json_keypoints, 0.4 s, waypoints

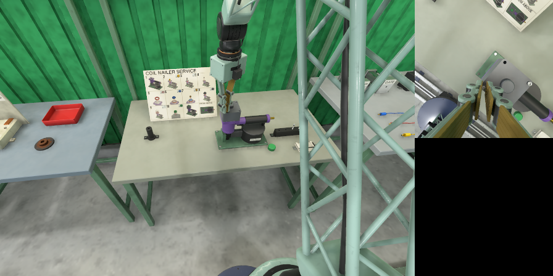R 745 28 264, 0 0 -100, 52 -85 0, 7. Camera 59 200 815, 67 -9 -73, -13 -99 0
{"arm": {"points": [745.1, 28.6, 383.7, 737.4, 39.9, 263.7, 751.7, 16.5, 263.7]}}

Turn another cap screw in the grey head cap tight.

{"arm": {"points": [745.2, 28.5, 383.7, 734.3, 43.9, 263.7, 755.0, 12.4, 263.7]}}
